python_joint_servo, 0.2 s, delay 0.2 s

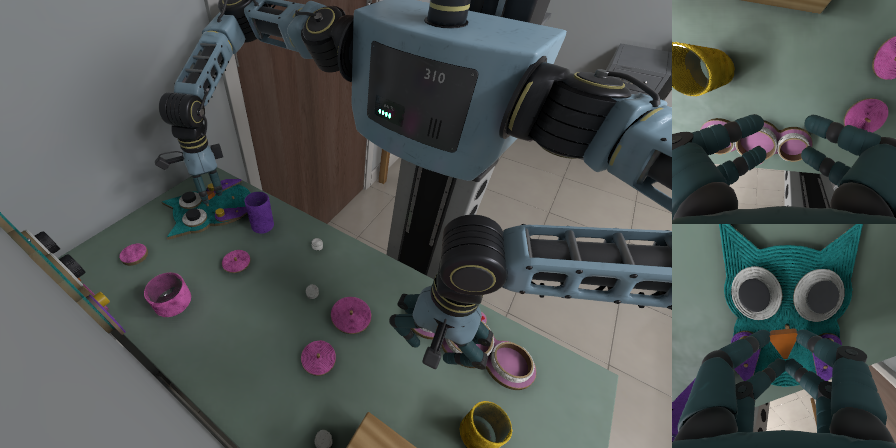R joints 57 94 -78 121 -99 71 -40, 346 -402 54, 0 0 -100, -37 -93 0, 25, tips 19 -21 131, 19 20 131, -19 7 130, -19 -5 131. L joints 98 70 -110 134 -97 79 -13, 347 231 102, 0 0 -100, 23 -97 0, 35, tips 18 26 110, 19 -26 110, -19 -25 110, -19 26 110. Torso joints 669. Base. Camera 625 281 618, -52 -47 -72, -67 74 -1
right.servo_j([1.003, 1.648, -1.370, 2.108, -1.729, 1.232, -0.705])
right.gripper.move(0.025)
right.move_thumb(0.019, -0.021, 0.131)
right.move_index(0.019, 0.020, 0.131)
right.move_middle(-0.019, 0.007, 0.130)
right.move_ring(-0.019, -0.005, 0.131)
left.servo_j([1.711, 1.226, -1.926, 2.330, -1.692, 1.378, -0.232])
left.gripper.move(0.035)
left.move_thumb(0.018, 0.026, 0.110)
left.move_index(0.019, -0.026, 0.110)
left.move_middle(-0.019, -0.025, 0.110)
left.move_ring(-0.019, 0.026, 0.110)
torso.move(0.669)
base.move(0.000, 0.000, 0.000)

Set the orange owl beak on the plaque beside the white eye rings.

right.servo_j([0.978, 1.646, -1.391, 2.100, -1.751, 1.194, -0.670])
right.gripper.move(0.010)
right.move_thumb(0.019, -0.017, 0.130)
right.move_index(0.019, 0.014, 0.130)
right.move_middle(-0.019, 0.003, 0.129)
right.move_ring(-0.019, -0.001, 0.129)
left.servo_j([1.711, 1.227, -1.926, 2.331, -1.693, 1.378, -0.231])
left.gripper.move(0.034)
left.move_thumb(0.018, 0.025, 0.110)
left.move_middle(-0.019, -0.026, 0.110)
left.move_ring(-0.019, 0.025, 0.110)
